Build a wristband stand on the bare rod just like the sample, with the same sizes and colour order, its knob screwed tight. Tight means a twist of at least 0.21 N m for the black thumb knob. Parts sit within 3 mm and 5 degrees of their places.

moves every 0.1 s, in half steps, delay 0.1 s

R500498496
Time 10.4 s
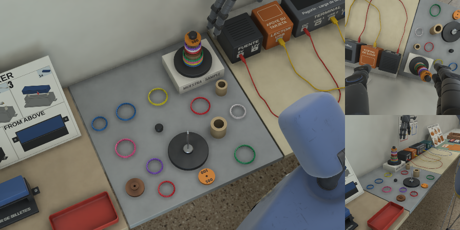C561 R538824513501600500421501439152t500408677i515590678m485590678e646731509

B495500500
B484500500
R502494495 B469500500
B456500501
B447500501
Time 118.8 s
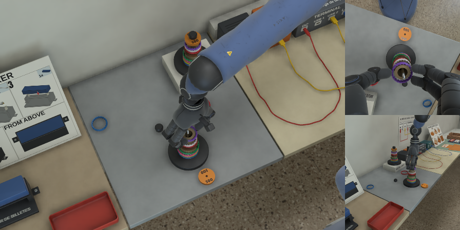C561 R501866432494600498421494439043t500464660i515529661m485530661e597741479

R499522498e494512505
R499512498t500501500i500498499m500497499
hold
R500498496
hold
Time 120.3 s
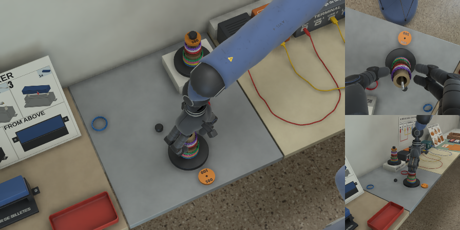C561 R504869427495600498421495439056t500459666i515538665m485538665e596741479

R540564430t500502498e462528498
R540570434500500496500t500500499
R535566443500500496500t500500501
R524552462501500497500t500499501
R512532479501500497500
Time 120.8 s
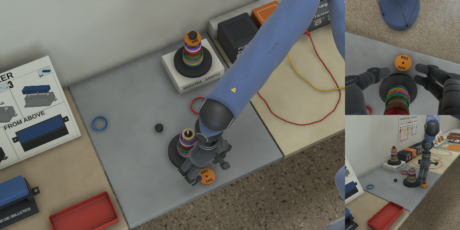C561 R514886411499600500421499439055t500461664i515539665m485538666e585749478

R504514489
hold
hold
hold
R499510498
R499520498
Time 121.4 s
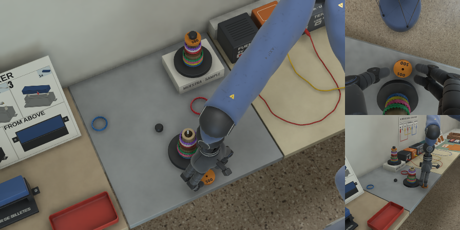C561 R515889410500600500421500439056t500460664i515539665m485538666e581752478

R501526497e489518501
R500520496
R500512496
hold
hold
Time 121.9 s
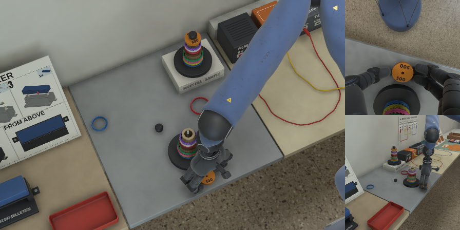C561 R515894410500600500421500439056t500460664i515539665m485538666e579755479

Rt500502497i500495494m500496494
R499500498t500512495i500487495m500488495
R499500498i500488496m500488496
Ri500490499m500490499
Rt500494503i500498499m500498499
Rt500498502i500497497m500496497
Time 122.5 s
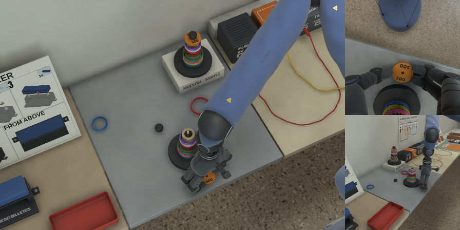C561 R515894410500600500421500439040t500468661i515529661m485530662e579756479

Rt500503501i500495497m500495497
Rt500507499i500496498
Rt500508497i500495498m500495498
Rt500508495m500494498
R501502497
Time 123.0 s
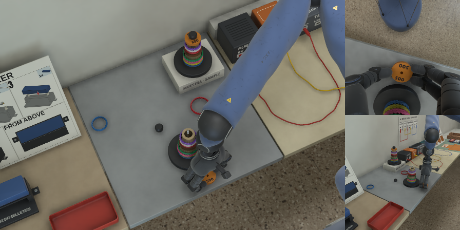C561 R515894410500600500421500439041t500465662i515528660m485529660e579755479

Rt500507496i500494499
hold
hold
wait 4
R498496496
R498486496
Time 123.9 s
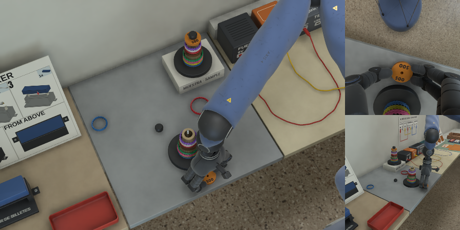C561 R515895410500600500421500439040t500466660i515528661m485529661e579756479

R499468498
R499440498
R500414500e534444488
R495400504e541432485
R493396508e544436486
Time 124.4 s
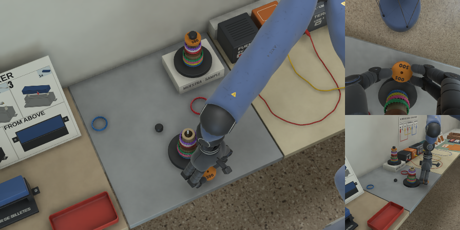C561 R515883410500600500421500439040t500466660i515528661m485529660e584748477

R484398519e545444487
R477404531e542452486
R467422547e532464489
R458438560
R454464566
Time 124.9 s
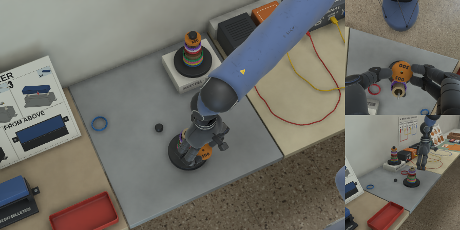C561 R510858417500600500421500439040t500466660i515528661m485529660e595733473

R455486564
R468502544
R482508522e492506502
R495508507
hold
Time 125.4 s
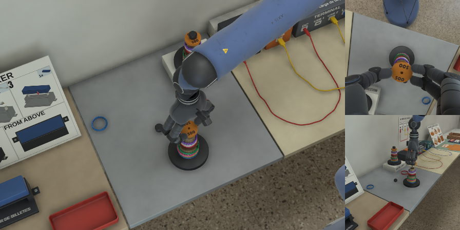C561 R500855431501600499421500439040t500466660i515528661m485529660e595733474

hold
hold
hold
R496500497
R496504497501500497500
R496506497
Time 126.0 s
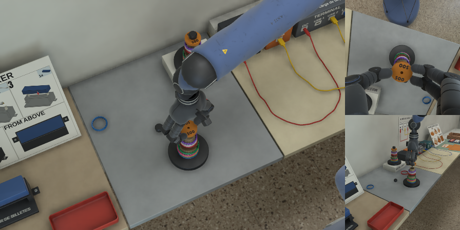C561 R500856432500600500421500439040t500466660i515528661m485529660e595733474

R498506496
R499506498
R501506497
hold
R498500496
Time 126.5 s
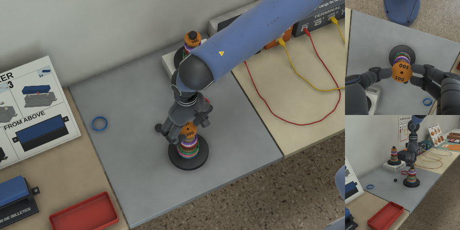C561 R500858432501600500421501439040t500466660i515528661m485529660e593734474

hold
hold
R501508497
R501518497
R499522498499500498500
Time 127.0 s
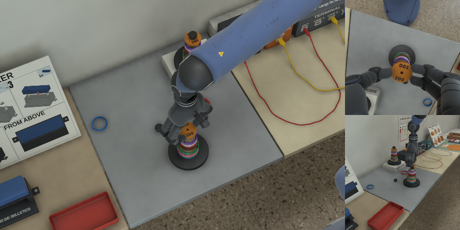C561 R500859432501600500421501439040t500466660i515528661m485529660e592735474

R499516498
R501508497
R501502497
Ri500494497m500494498
hold
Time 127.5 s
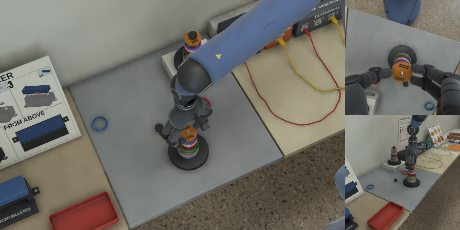C561 R500863432502600499421501439040t500466660i515528661m485529660e591738475

Rt500505499i500495498m500496499
Rt500502500i500498500m500499500
Rt500499501i500501500m500501500
Rt500498503i500503500m500503500
R498498496500498500500t500497505i500504500m500504500
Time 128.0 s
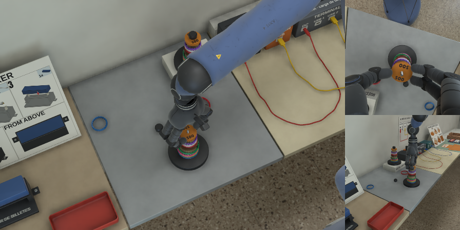C561 R500863432502600500421501439041t500465661i515528661m485529661e591738475

R498494496500488500500t500494508i500504500m500504500
R499486498501474502500t500496505i500503500m500503500e505486493
R496476502501456502500t500497503i500503500m500503500e507474486
R491468504501440502500t500501497i500505503m500504503e505470482
R478470515500432500500t500502494i500504502m500503502e497474479
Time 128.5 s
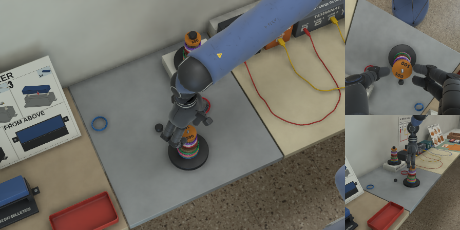C561 R499860432501600500438501422052t500459668i515533661m485534661e592734473

R467476524500430500500
R458486533502430499500t500501496
R456494537503430501500
R456500537501430502500e475490481
R454502538501430502500e472490478
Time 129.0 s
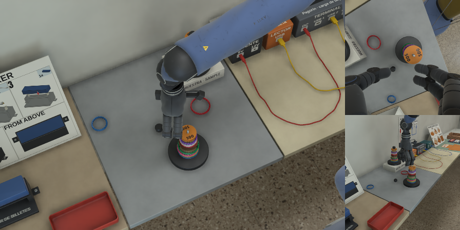C561 R490856441501600501497501400052t500462662i515537663m485536663e588729467

R456510537501430502500e468496480
R459520535501430502500e465504483
R465532528501430502500e465510488
R471542523502430504500e466514490
R480552514502430504500
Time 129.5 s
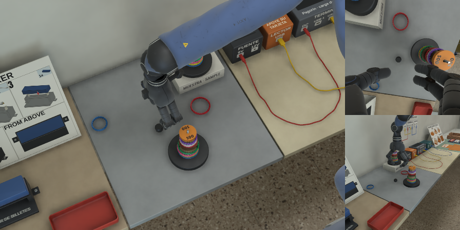C561 R479862450501600500558499419052t500462661i515537663m485536663e580727462

R488556508501430502500
R496558502503430501500e477540517
R499558498501430502500e481542520
R500554500501430502500e486544522
R499546498501432502500e487540519
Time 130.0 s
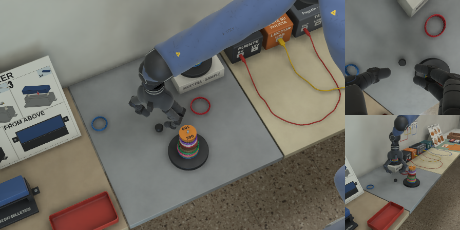C561 R477878452500600500596500471052t500462661i515537663m485536663e573734462

R500536496501432502500e491542522
R501530497500434500500e492538520
R499520498500458500500e493526512
R499510498501484502500e494514505
R500502496e496508502
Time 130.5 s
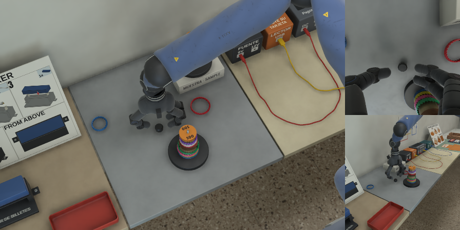C561 R477886452500600499598500521052t500462661i515537663m485536663e571742467

Re496508502
hold
hold
R498512501t500504497i500496497m500496497
R498526501t500505497i500495497m500495497
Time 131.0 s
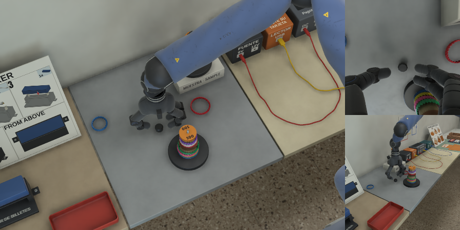C561 R477887452500600500598500522052t500462661i515537663m485536663e571742467

R500532500i500495498m500495498
R499528498i500496499m500496499
R498516496t500501500m500498500
R498502496502500499500t500501500
R501496497t500502500
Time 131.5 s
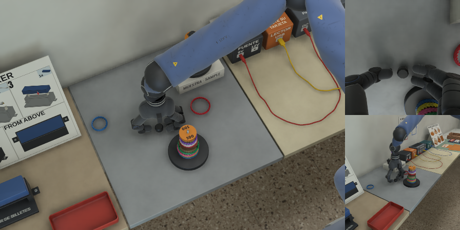C561 R476894453500600500598500521041t500467658i515530660m485530660e569747468

hold
hold
hold
R499502498t500505500i500495500m500495500
R498506496
R498508496i500495500m500495500
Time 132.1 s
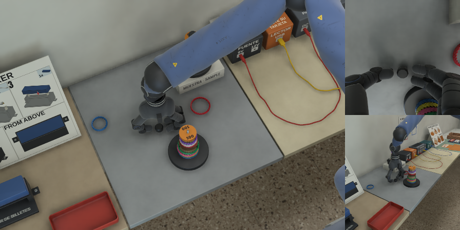C561 R477894453500600500598500521037t500469658i515529660m485529660e569747468

Rt500503500i500495500m500495500
R501500497i500495500m500495500
Rt500502500i500495500m500495500
Rt500503500i500495500m500495500
Rt500504500i500495500m500495500
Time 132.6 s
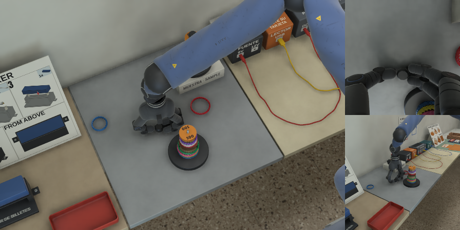C561 R477895453500600500598500521024t500475659i515521660m485521660e568748468

Rt500504500i500495500m500495500
Rt500499500i500500501m500499500
Rt500502498i500499499m500498498
Rt500505497i500497498m500496498
Rt500508496i500495497m500495497
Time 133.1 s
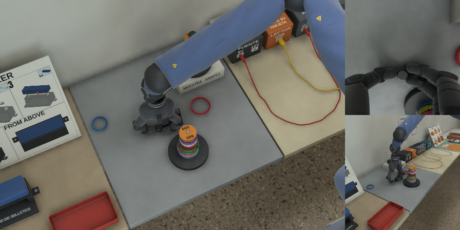C561 R477895453500600500598500521020t500476659i515518660m485518660e568748468

R499496498500498500500t500506497
R499490498500486500500t500507498i500494498m500494498e505512511
R501482497500472500500e509514514
R503470496500456500500e507492501
R502454495500444500500i500494497m500494497
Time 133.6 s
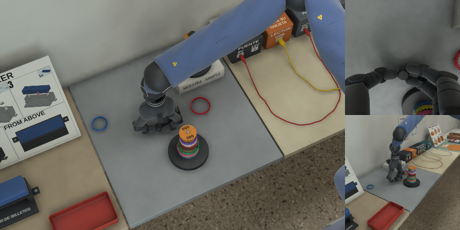C561 R477894453500600500595500531017t500478658i515517660m485518660e569749469

R503438492502438499500
R507432488502436499500
R513430485500436500500
R519430484500436500500e528452484
R522432481500436500500e532464493
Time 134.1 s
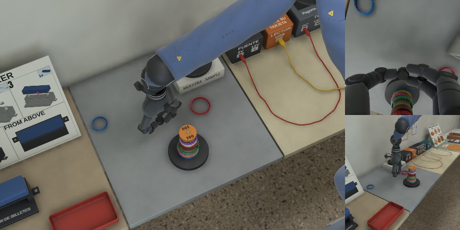C561 R478879451500600500564500577016t500478658i515517660m485517660e573734463

R527438474499436498500e530462488
R532442469499436498500e529452477
R536446463500436500500
R541452460500436500500
R545460459502436499500
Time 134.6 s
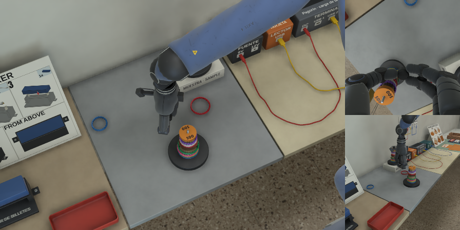C561 R486863444500600500510500600016t500478658i515517660m485517660e583721458

R546468458499436498500
R544474457499436498500
R536482465499436498500e522466476
R530488470499438498500
R519496480499456498500
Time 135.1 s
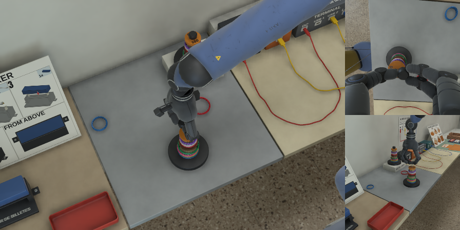C561 R497855434500600500452500588016t500478658i515517660m485517660e591709451

R510502489500478500500
R504504494500492500500
hold
hold
hold
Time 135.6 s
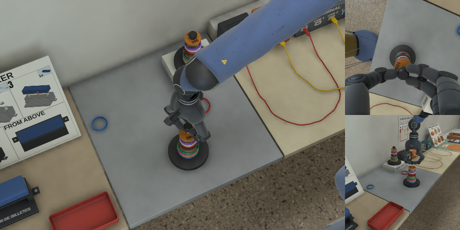C561 R500856432500600500434500575016t500478658i515517660m485517660e593707449

R499500498
R499504498
R501508497
R501508497
R499508498
R499508498
